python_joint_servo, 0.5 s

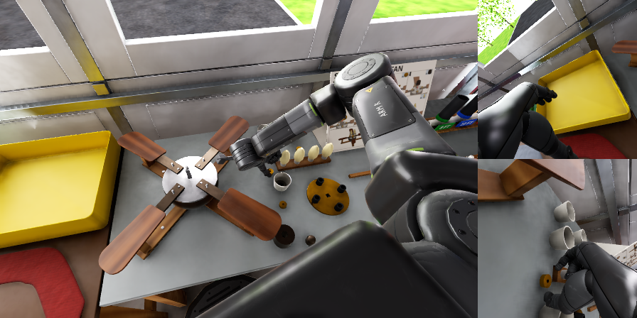R joints 84 42 -128 104 -134 89 -68, 393 -340 34, -29 -34 -90, 76 -66 1, 26, tips 15 18 124, 15 75 125, 6 43 74, -10 40 66, -22 39 60. L joints 121 77 -110 116 76 -67 42, 446 351 325, 0 0 -100, -100 0 0, 96, tips 15 12 123, 21 -106 124, 4 -106 125, -13 -107 122, -28 -104 102. Torso joints 365. Base. Head -28 52. Camera 60 -34 650, 54 -29 -79, -47 -88 0
right.servo_j([1.472, 0.730, -2.226, 1.822, -2.333, 1.557, -1.191])
right.gripper.move(0.026)
right.move_thumb(0.015, 0.018, 0.124)
right.move_index(0.015, 0.075, 0.125)
right.move_middle(0.006, 0.043, 0.074)
right.move_ring(-0.010, 0.040, 0.066)
right.move_little(-0.022, 0.039, 0.060)
left.servo_j([2.107, 1.343, -1.921, 2.029, 1.331, -1.173, 0.740])
left.gripper.move(0.096)
left.move_thumb(0.015, 0.012, 0.123)
left.move_index(0.021, -0.106, 0.124)
left.move_middle(0.004, -0.106, 0.125)
left.move_ring(-0.013, -0.107, 0.122)
left.move_little(-0.028, -0.104, 0.102)
torso.move(0.365)
base.move(0.000, 0.000, 0.000)
head.move(-0.488, 0.909)

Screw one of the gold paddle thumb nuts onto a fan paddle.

right.servo_j([1.432, 0.709, -2.228, 1.777, -2.341, 1.536, -1.174])
right.gripper.move(0.025)
right.move_thumb(0.015, 0.020, 0.124)
right.move_index(0.015, 0.074, 0.125)
right.move_little(-0.021, 0.039, 0.060)
head.move(-0.486, 0.907)
